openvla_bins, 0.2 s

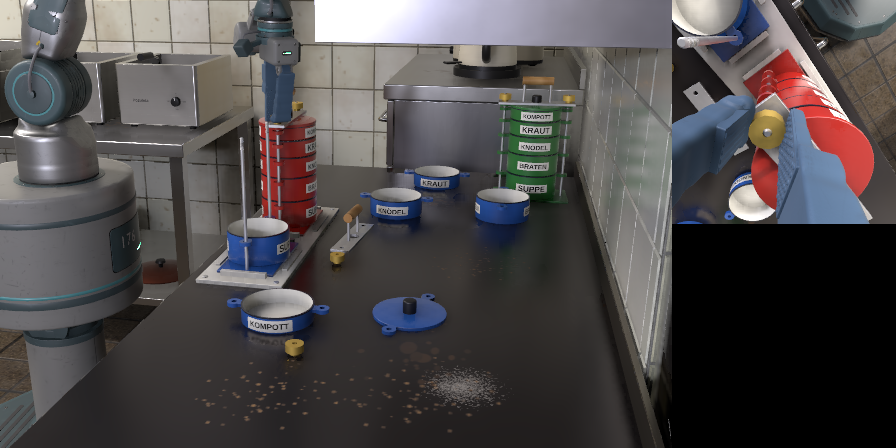R -115 -204 1462, -3 93 37, -42 -35 84, 23. Base. Camera 505, 0 -95 -32

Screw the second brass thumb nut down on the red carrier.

127 128 128 129 109 121 107 128 128 128
